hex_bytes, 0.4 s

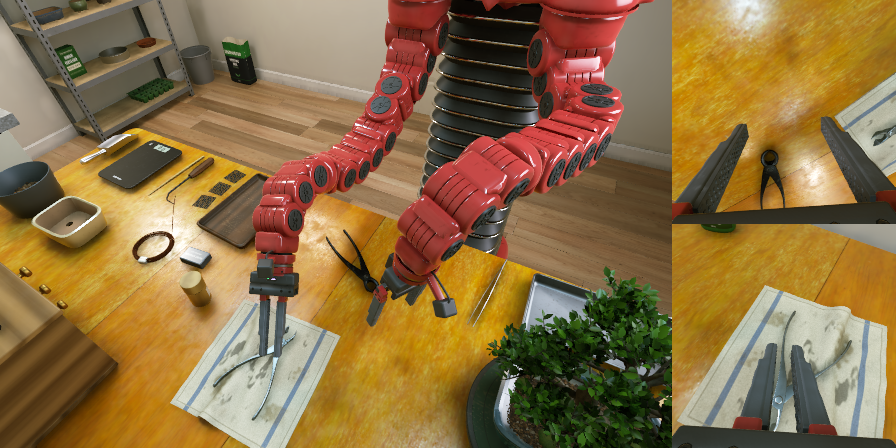R -158 617 299, -10 67 -74, -99 0 13, 15. L 65 599 361, -18 98 8, -85 -11 -51, 80. Camera 679, -5 71 70, 100 7 0

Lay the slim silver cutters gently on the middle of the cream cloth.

8807F86337F77F080D560801800800800800800000
